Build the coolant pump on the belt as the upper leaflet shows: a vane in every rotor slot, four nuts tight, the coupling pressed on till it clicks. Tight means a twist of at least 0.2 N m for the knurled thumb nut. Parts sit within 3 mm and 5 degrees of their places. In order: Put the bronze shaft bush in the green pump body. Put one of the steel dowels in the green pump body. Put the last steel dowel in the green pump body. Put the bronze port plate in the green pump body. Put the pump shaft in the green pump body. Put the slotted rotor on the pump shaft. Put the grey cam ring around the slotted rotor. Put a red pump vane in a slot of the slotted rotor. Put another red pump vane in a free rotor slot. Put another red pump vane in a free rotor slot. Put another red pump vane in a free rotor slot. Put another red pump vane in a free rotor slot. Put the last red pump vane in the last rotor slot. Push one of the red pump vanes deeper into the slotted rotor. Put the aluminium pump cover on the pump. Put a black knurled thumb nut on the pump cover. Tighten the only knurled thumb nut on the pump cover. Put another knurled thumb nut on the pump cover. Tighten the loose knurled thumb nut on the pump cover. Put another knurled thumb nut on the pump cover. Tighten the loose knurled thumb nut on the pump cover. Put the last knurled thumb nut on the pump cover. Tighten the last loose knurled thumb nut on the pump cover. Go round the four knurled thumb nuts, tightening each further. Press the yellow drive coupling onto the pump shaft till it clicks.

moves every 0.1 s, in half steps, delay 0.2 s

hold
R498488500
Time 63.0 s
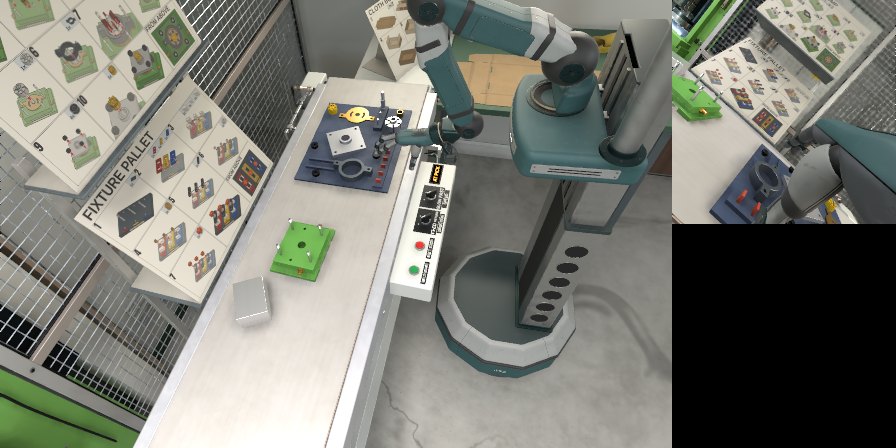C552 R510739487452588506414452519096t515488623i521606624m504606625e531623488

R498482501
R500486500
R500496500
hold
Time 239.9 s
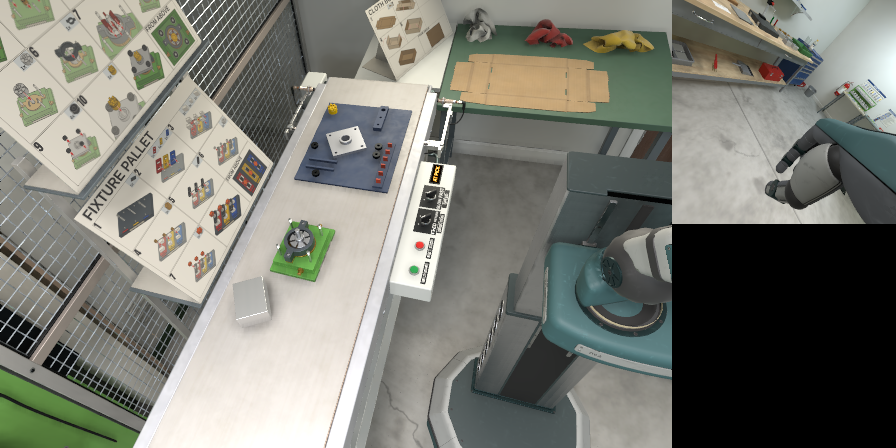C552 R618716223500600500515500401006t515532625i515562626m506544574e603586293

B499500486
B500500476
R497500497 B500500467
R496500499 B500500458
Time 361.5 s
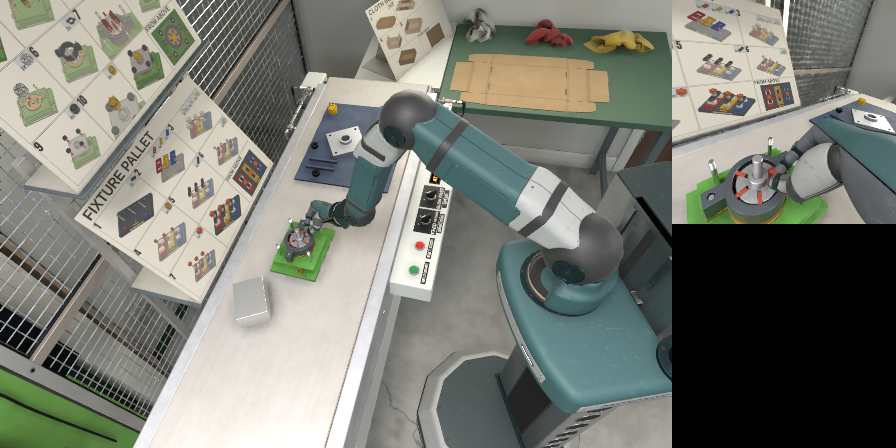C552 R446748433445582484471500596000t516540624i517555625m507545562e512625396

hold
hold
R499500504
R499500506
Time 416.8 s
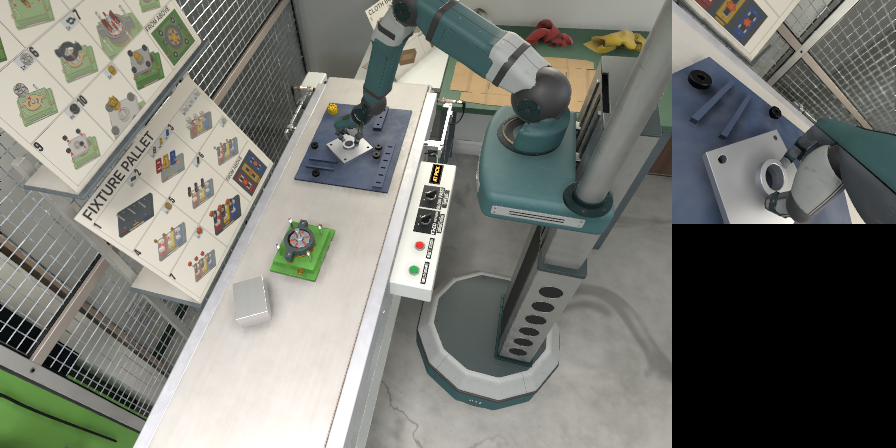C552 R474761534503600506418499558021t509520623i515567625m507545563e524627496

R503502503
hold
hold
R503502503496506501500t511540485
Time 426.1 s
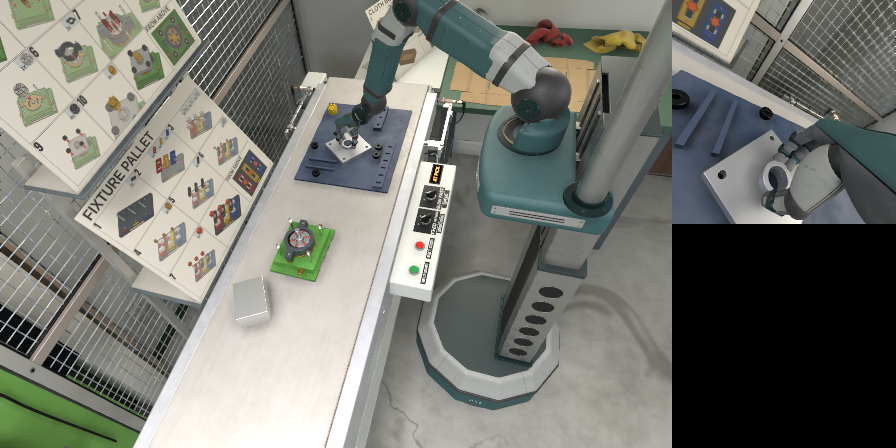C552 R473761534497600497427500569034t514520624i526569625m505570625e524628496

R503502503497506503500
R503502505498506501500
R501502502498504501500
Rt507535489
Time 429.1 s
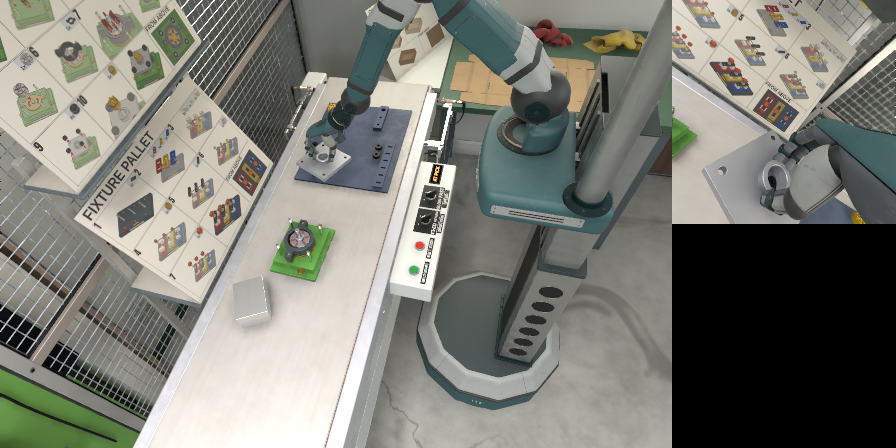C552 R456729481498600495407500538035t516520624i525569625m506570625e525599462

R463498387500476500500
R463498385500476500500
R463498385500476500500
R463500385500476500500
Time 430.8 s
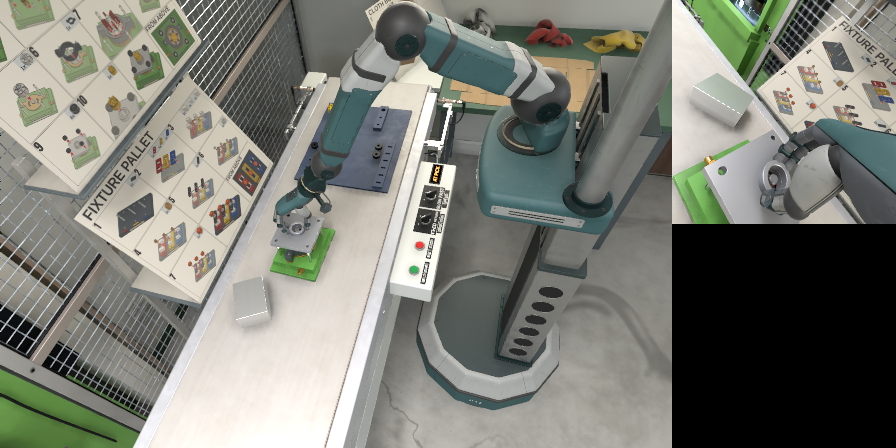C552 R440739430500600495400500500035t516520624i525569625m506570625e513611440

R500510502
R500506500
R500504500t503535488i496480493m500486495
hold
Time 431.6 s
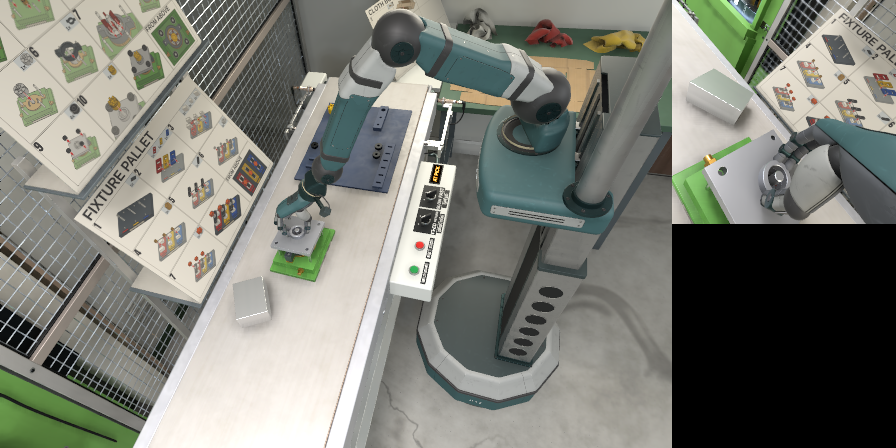C552 R439743431500600494400500502035t515520624i525569625m506570625e511614440

R500516500
R500512500
R502506500
hold
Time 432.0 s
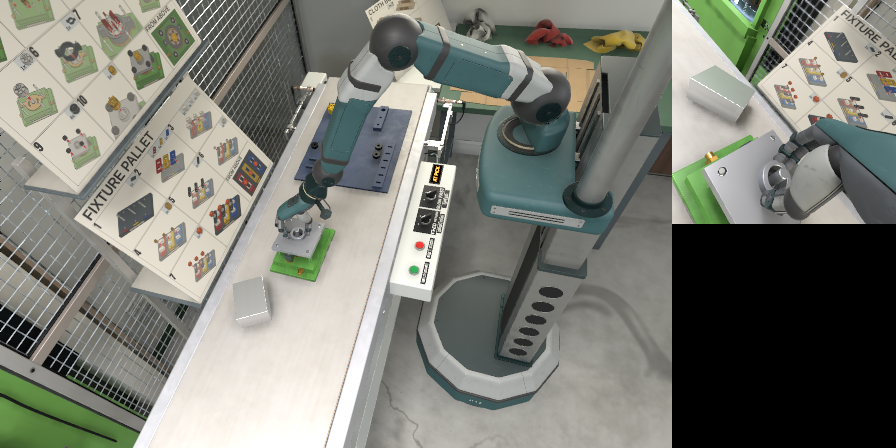C552 R439746431500600494400500502035t515520624i525569625m506570625e510617440

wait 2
R501502502t503527493i497485496m500489497
Rt501509498i499495499m500496499
Rt500499500i500501500m500501500
Rt500497500i500503500m500503500
Rt500495500i500505500m500505500
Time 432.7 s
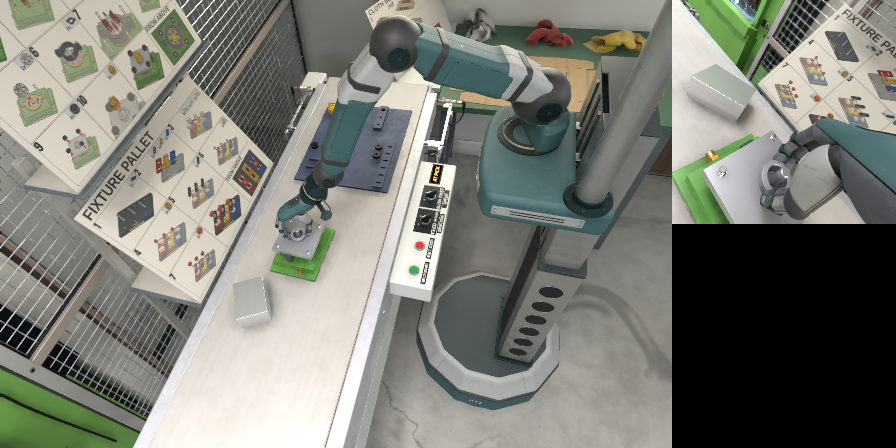C552 R439747431499600494400500502036t516519624i525570626m506571625e510617440

Rt499491499i499512499m500512500
Rt499493500m500514500
Rt500497500i499506500m500513500
Rm500508500
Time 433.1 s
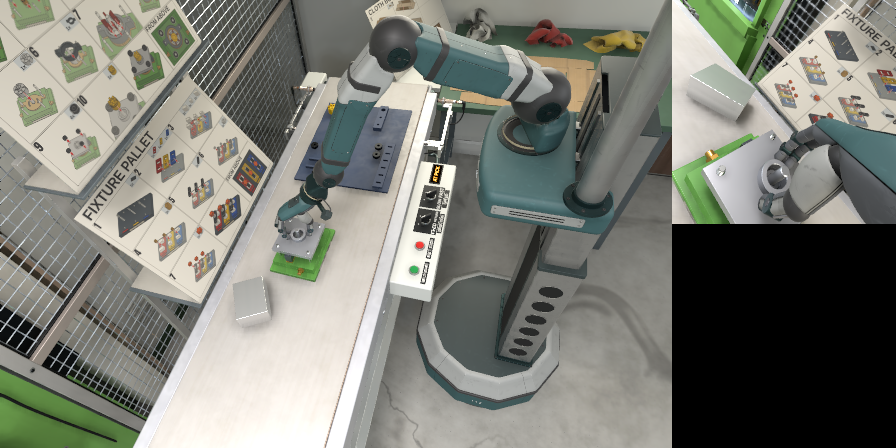C552 R439747431499600494400500502051t515512624i525579625m506579625e510617440

Rt500502500i500499500
Ri500499500
Rm500500501
R500498500m500499501
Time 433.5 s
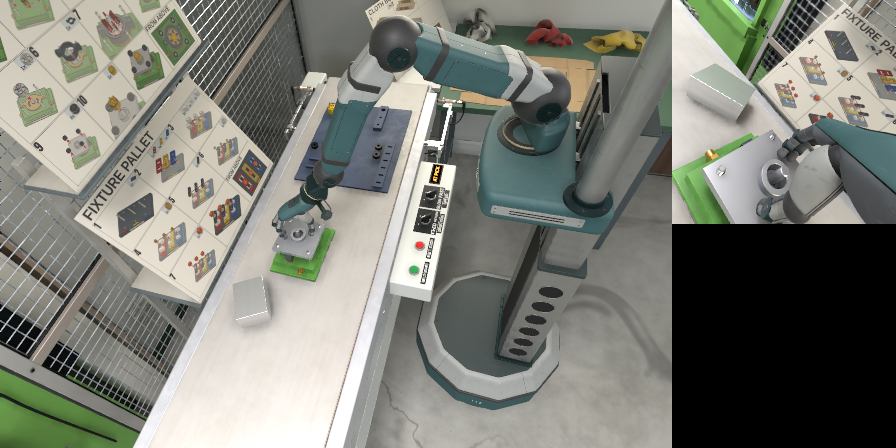C552 R439747431499600494400500502058t515512624i524582625m506588625e510617440

R500492498m500498501
R500482498m500497501
R500470500m500495500
R499462504m500495500
R500452516500504500500
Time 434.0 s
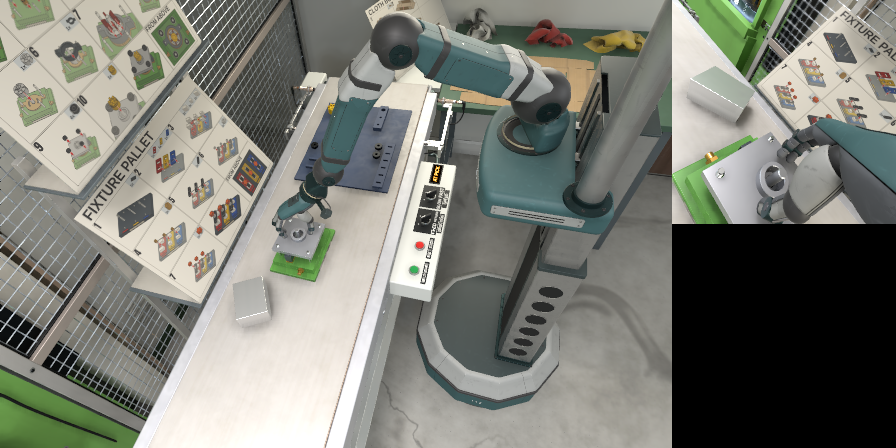C552 R439743431500600494400500502056t515512624i524582625m506585626e511614440

R503446531500506500500
R508456547500508498500
R507470549500510500500
R504488534
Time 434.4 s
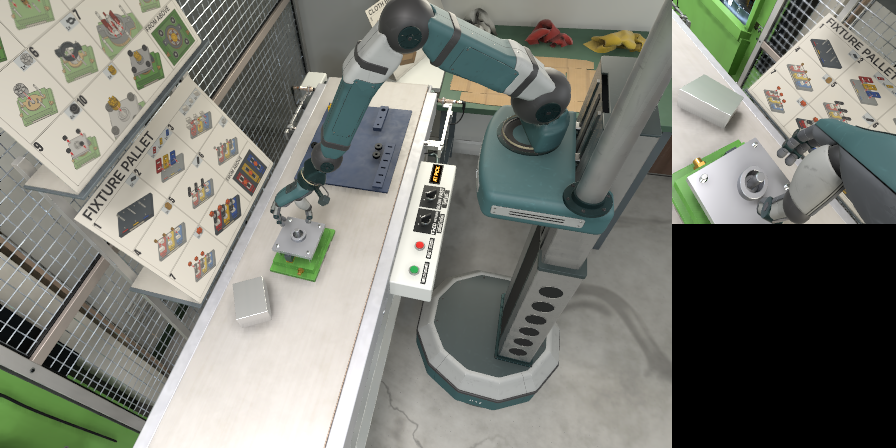C552 R440734435499600494400500505055t515512624i524582625m506582626e515609442

hold
hold
R500500502
hold
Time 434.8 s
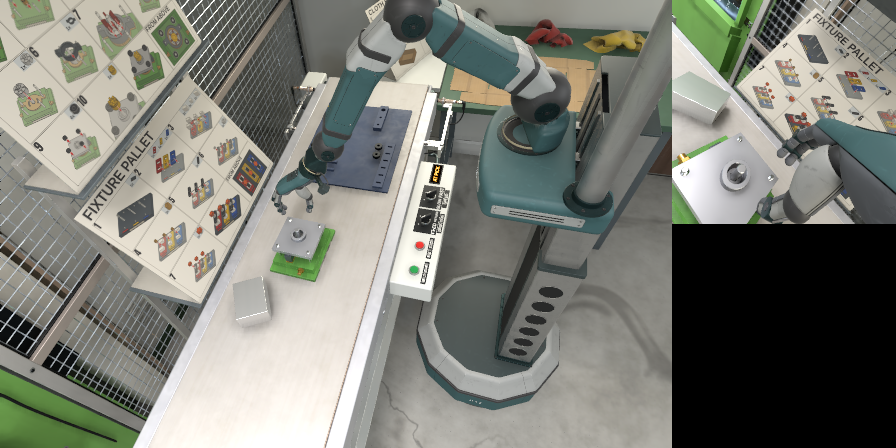C552 R440732440499600494400499509055t515512624i524582625m506582626e517606445

hold
Rt500499500i499501500m500499499
Rt500494501i498507501m499489495
Rt500486501i495516501m499471479
Rt500480500i494517500m500465461
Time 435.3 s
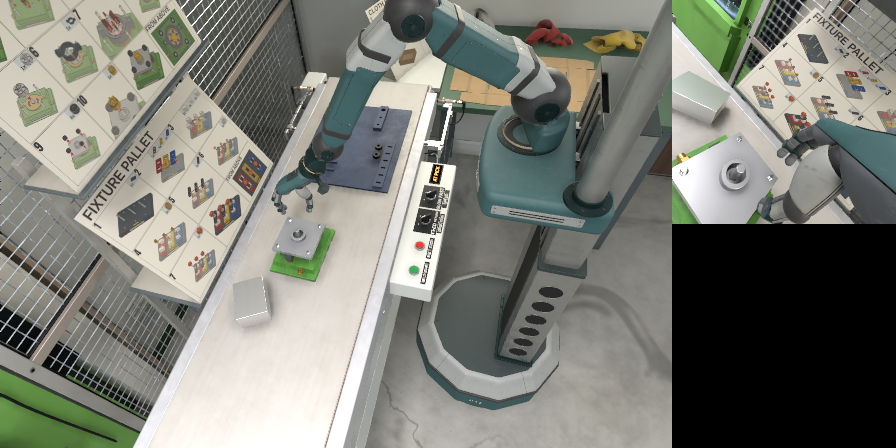C552 R440732441499600494400500509055t515512624i523582625m506581625e517606445

Rt501482498i494516497m500475457
Rt500489498m501490474
Rm501497490
Rm500500495
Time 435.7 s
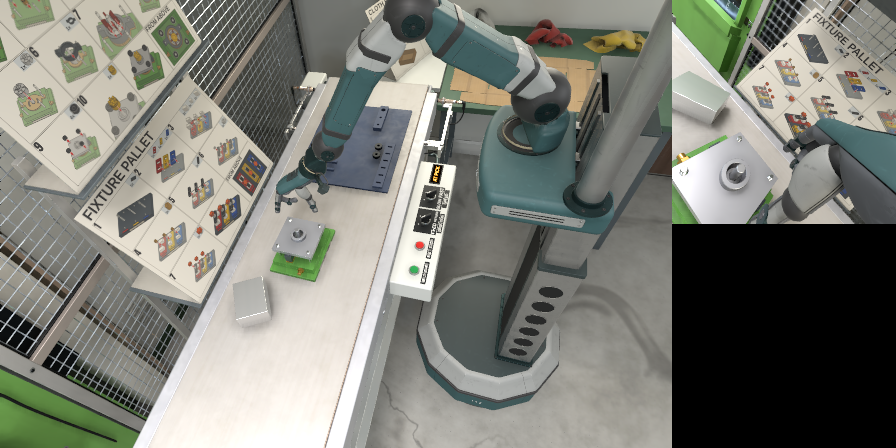C552 R440732441499600494400500509065t515493624i518601625m505545588e517606445

hold
R501502513500502500500t500511501i499488501m500501497
R505504538500506498500
R509510568502510499500t500514501i499487501
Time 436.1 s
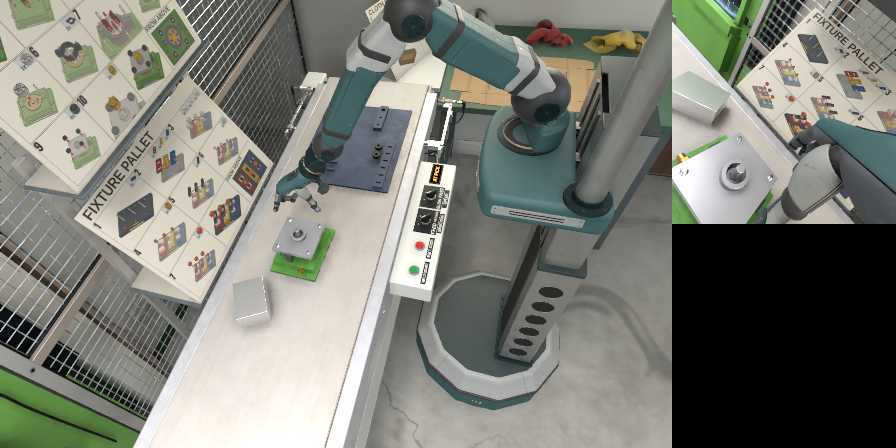C552 R440732441499600494400500509071t515488623i516605624m506544575e517606445

R511514593502514500500t500512500i500488500
R513514610502518500500t500512500i500488500
R514512616502520499500t500512500i500489500
R514514618504518499500t500512500i500488500
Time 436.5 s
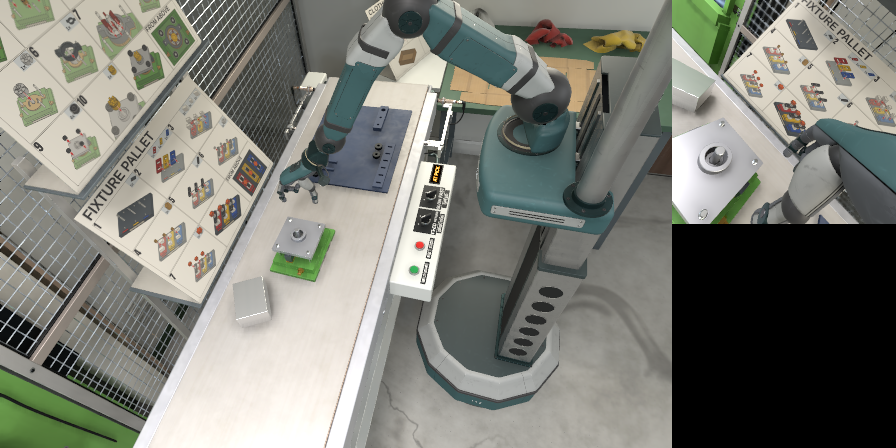C552 R442734456499600495402500518045t515505625i515587626m506544574e517607453

R514518616504518499500t500510500i500495500
R514528614504518499500t500507500i500495500
R513544610504516499500t500502500i500497500
R513556604504516499500t500498500i500499500
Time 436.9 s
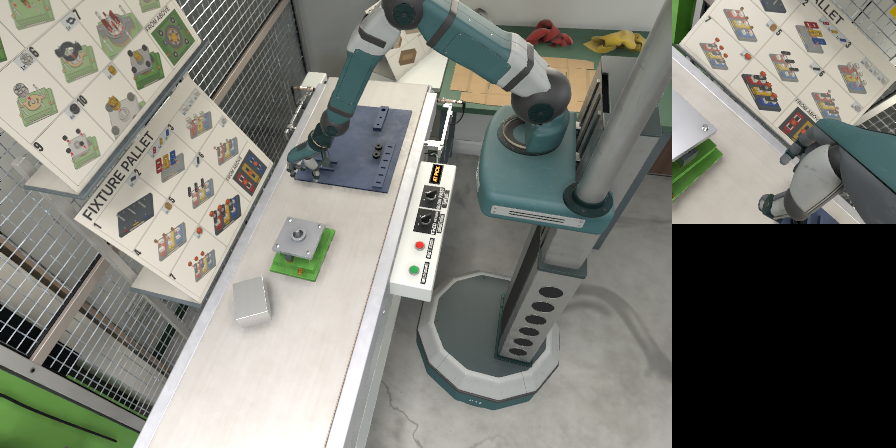C552 R445738479499600497405500531026t515518625i515575626m506544574e517610465

R513562602502516499500t501506499i501492499m500500499
R512556589502514500500t500501500i500499500m500499500
R512546573504510501500t501507499i501493499m500500499
R509530549502506500500t500499500i500503500m500500501
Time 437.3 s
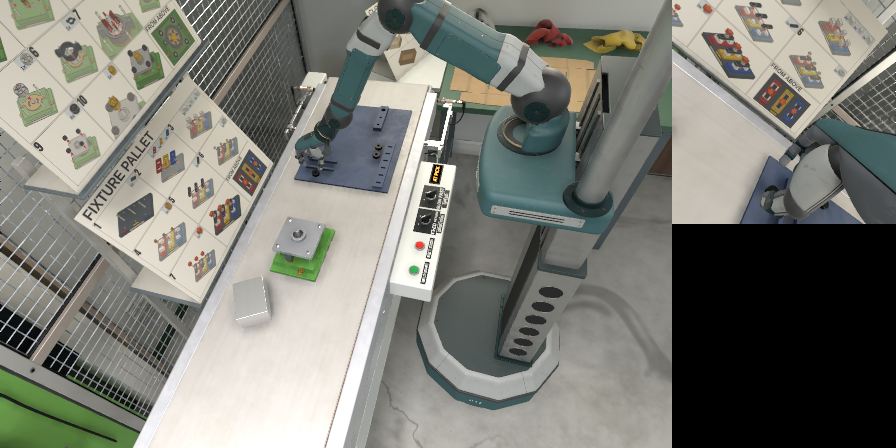C552 R447749500500600499409501541021t515521624i516571625m506544574e514621476

R505514524
hold
Ri499501500
hold
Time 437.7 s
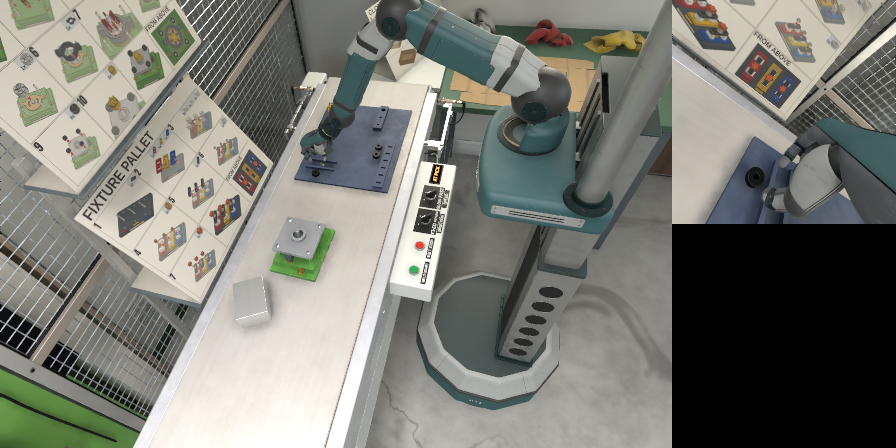C552 R448755508500600500411500545021t515522624i516572625m506543575e514625479

R497504495500498500500
R490514483500496500500
R489526477500494500500
R491534484
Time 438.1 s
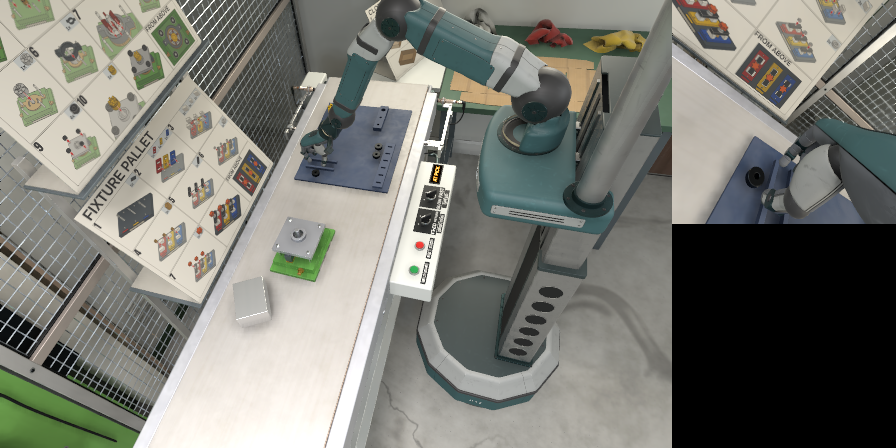C552 R447756507500600500410500544021t515522624i515572625m506543575e513626479

R497534493
R500530498
R500520500
hold
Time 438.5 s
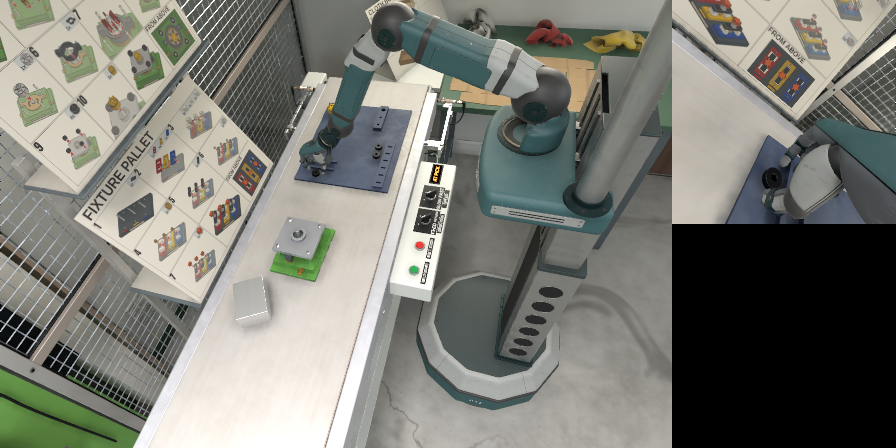C552 R446762505500600500409500542021t515521624i515572625m506543575e511632478

hold
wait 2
Rt500504500i500496500
hold
Rt500504500i500496500
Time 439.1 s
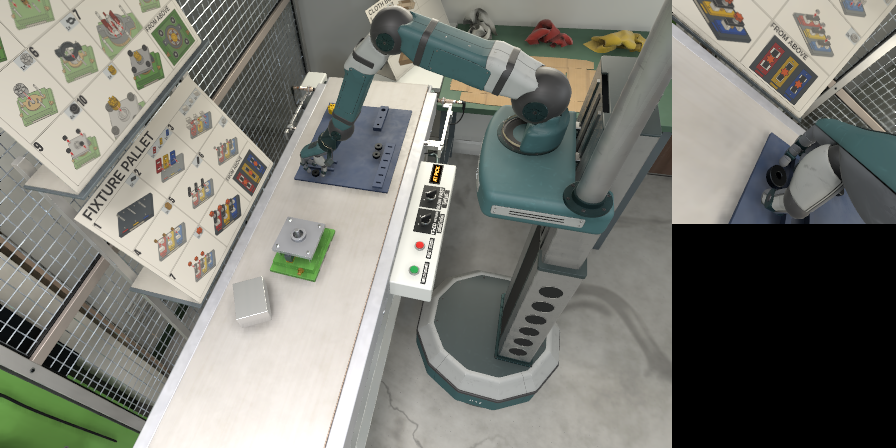C552 R446764504500600500409500542021t515522624i515572625m506543575e511633479

Rt500504500i500496500
Ri500496500
Rt500503500i500496500
Rt499503500i500496500
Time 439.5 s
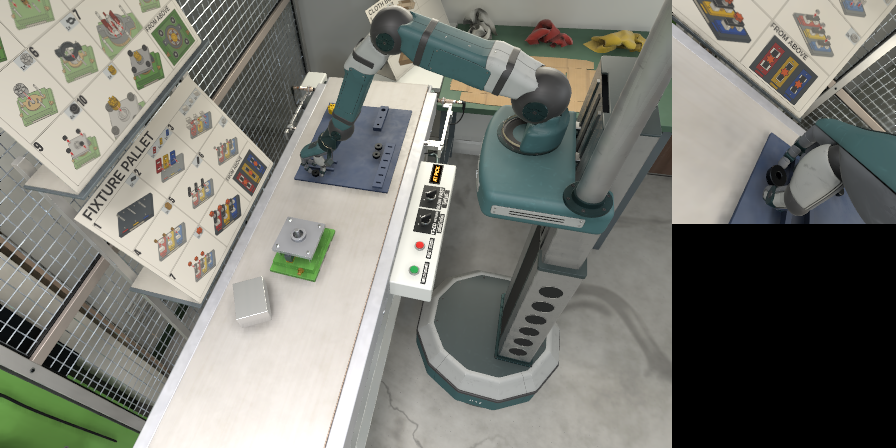C552 R446764504500600500409500542014t516527624i515568625m506543575e511633479

Rt499501500i500498500
Rt500506498i501494498m500500498
Rt501511497i501489497m500500497
Rt502512497i502488497m500500497
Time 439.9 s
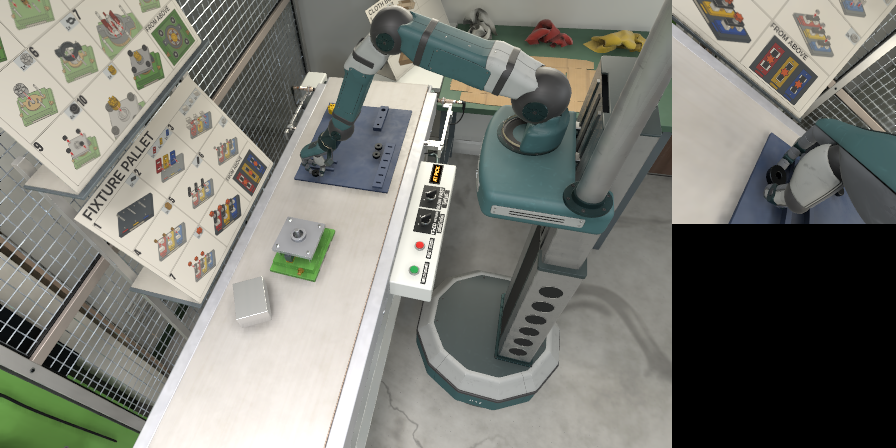C552 R446764504500600500409500542012t515528624i515566626m506543575e511633479

Rt502512497i502488497m500500497
Rt501513497m500500497
Rm500500497
Rm500500497
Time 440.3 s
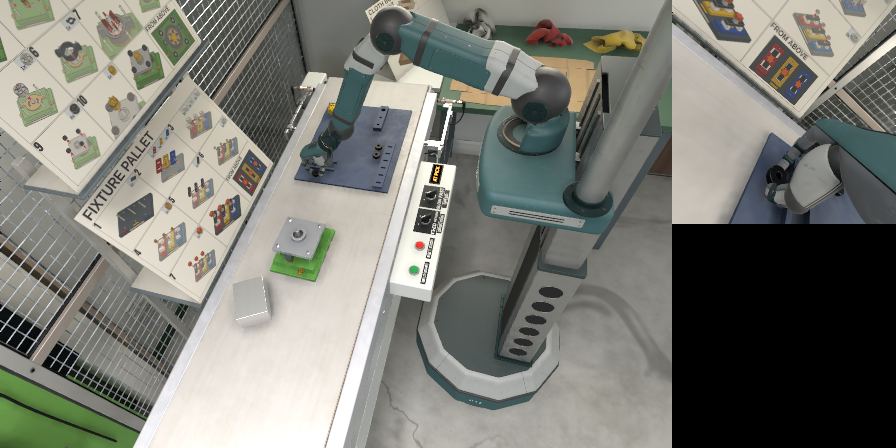C552 R446764504500600500409500542010t515529624i516564625m506544571e511633479

R500488498
R499466496t502512497m500500497
R502448476500496500500
R506438446500490500500m500500497
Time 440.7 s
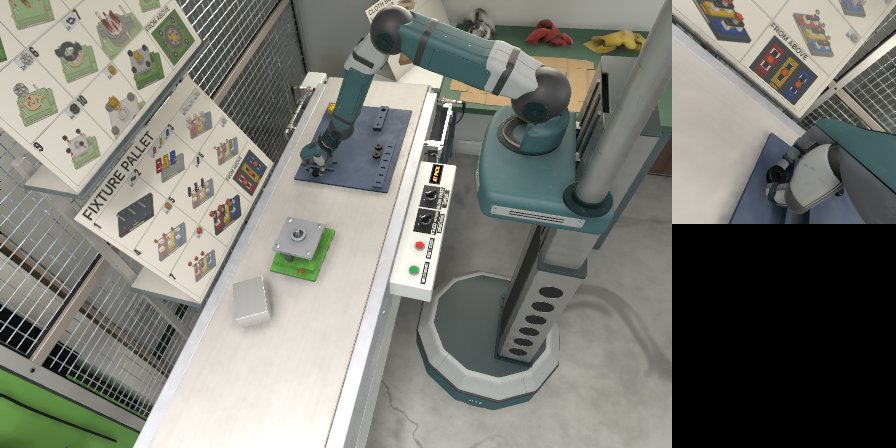C552 R446762504500600500409500542010t515529624i516564625m506544568e511630478

R510434422500486500500
R510434414500486500500
R511438410500484500500m500501498
R510442406500482498500
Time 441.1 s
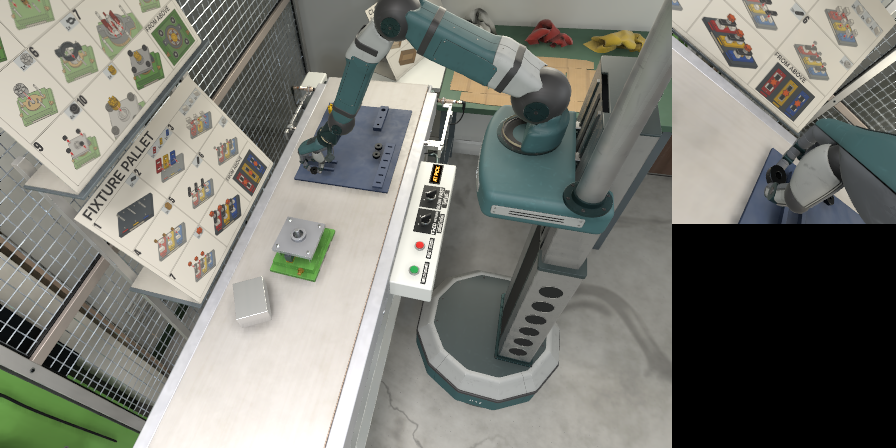C552 R448749493500600500407499536010t515529624i516564625m507544564e515617470

R510454397499482498500
R511474392498480500500
R512492388500478500500
R512502386500478500500
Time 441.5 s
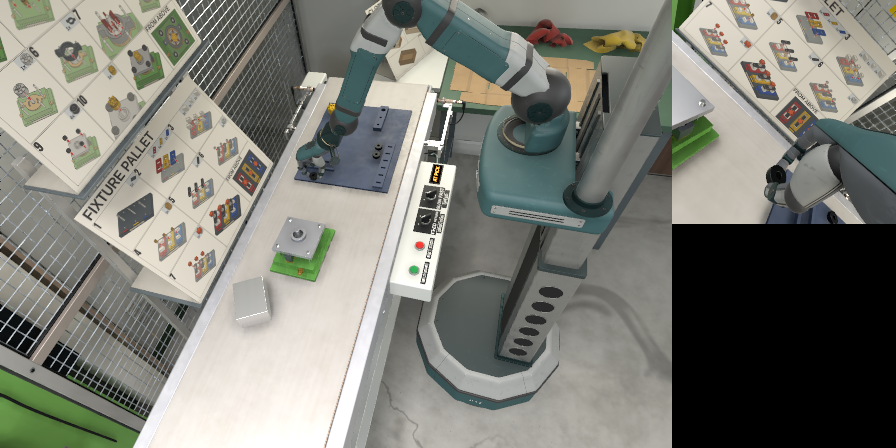C552 R450739476500600500403500525010t515529624i516564625m507545563e518608462

R510506387498478500500
R512508388499478498500
R511514402500480500500
R507518426500484500500
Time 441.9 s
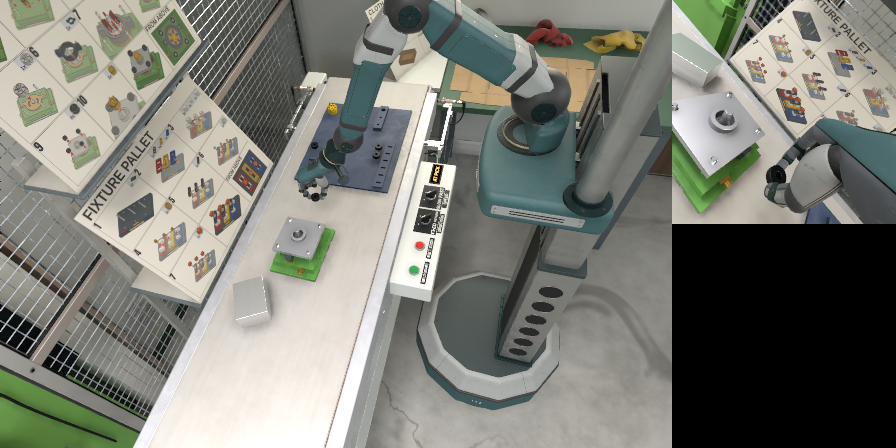C552 R452738454499600500400499510010t515529624i516564625m507545563e518606451

R505518454500490500500
R501508478
hold
hold
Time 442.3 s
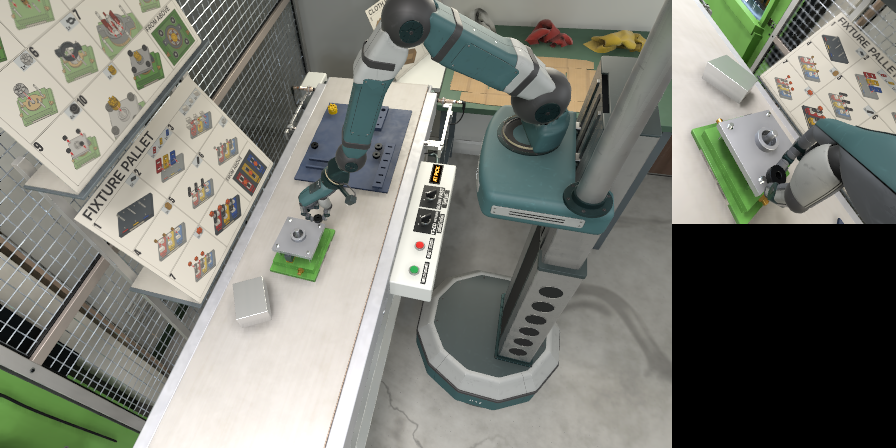C552 R454742438500600501400500497010t515529624i516564625m507545563e516608443

hold
Rt503512497
R500502500
R500508502
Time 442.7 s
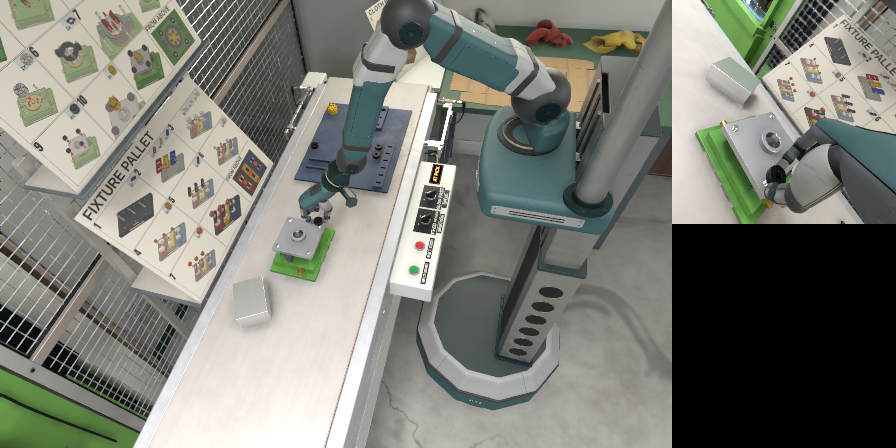C552 R454742437500600500400500497010t516529624i516564625m507545563e516608443

R499514504500502500500
R499514504
R500510502
hold
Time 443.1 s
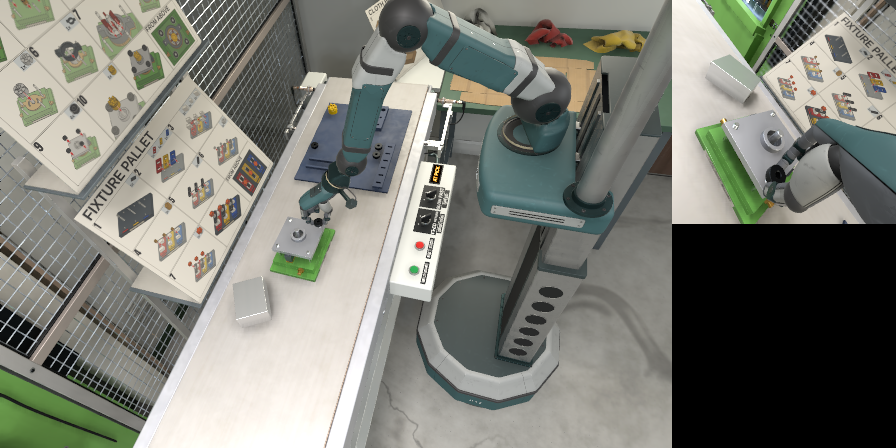C552 R454744438500600500400500498010t517529624i516564625m507545563e515609443

hold
R500500500
hold
hold
R500502500
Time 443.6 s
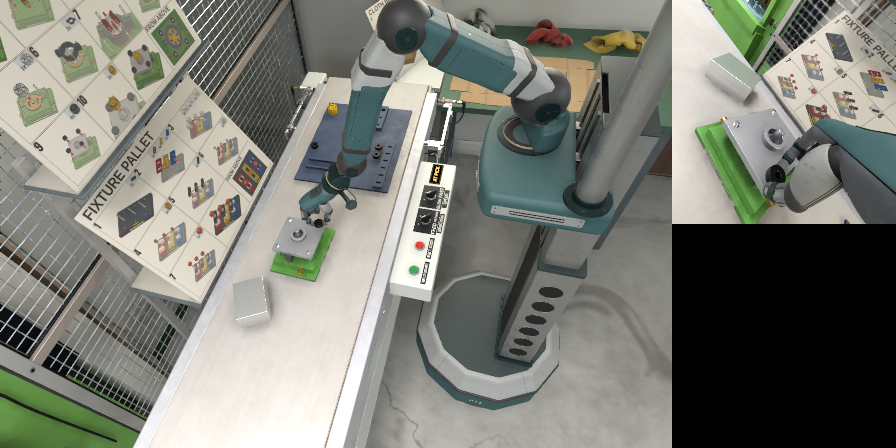C552 R454745438500600500400500498011t517529624i516564625m507545563e514610443

R500506500
hold
hold
R500500500
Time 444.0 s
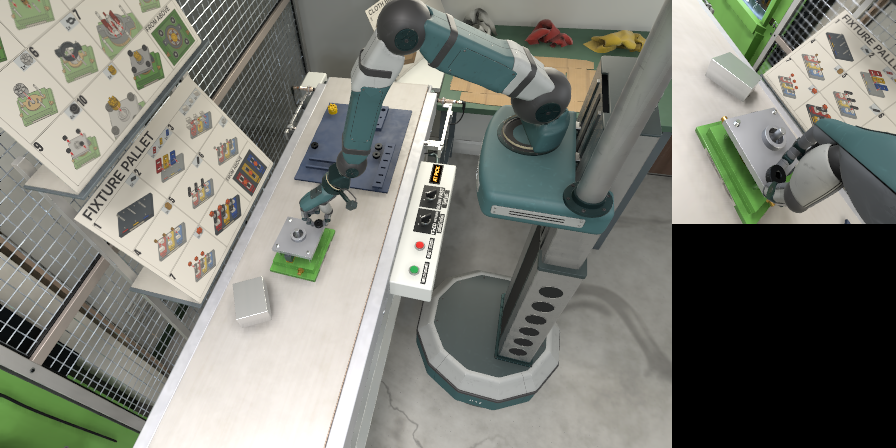C552 R454745438500600500400500498011t517529624i516564625m507545563e514610443

Rt500513497
hold
hold
R500500500
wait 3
Rt500512497
Rt500506499i500495499
R500502500t500499500i500501500
R500504500t500498500i500502500
Rt500496500i500504500
Rt500492500i500508500m500499503
Rt499493500m500499507
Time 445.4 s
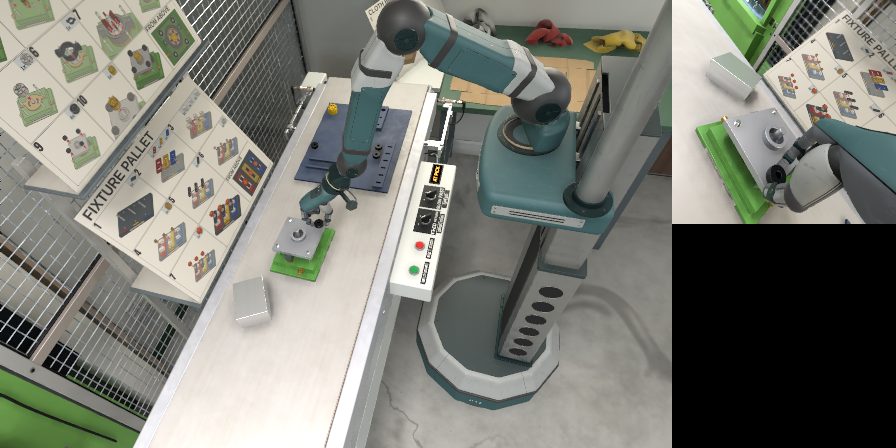C552 R454746438500600500400500498013t517527625i516566625m507545563e514610443

Rm500499509
hold
Rt499500500m500500505
hold
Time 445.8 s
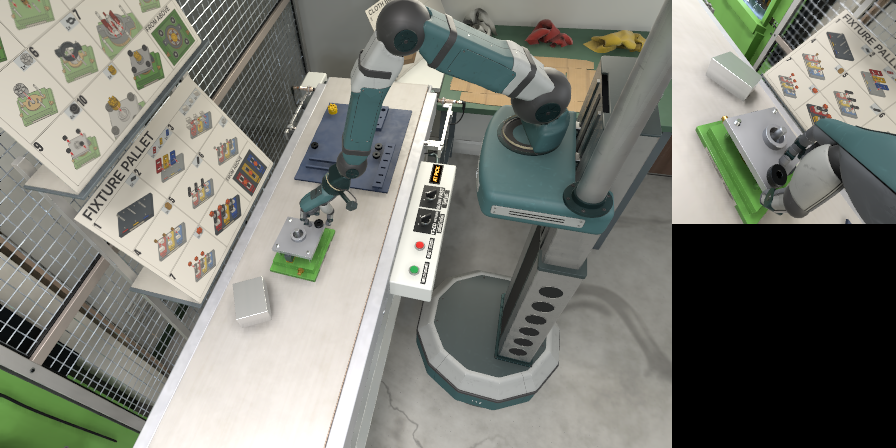C552 R454746438500600500400500498023t516520625i516574625m507543570e514611443

R501498494499498504500
R507496487500498508500
R514496491500498508500
R519496506501502506500
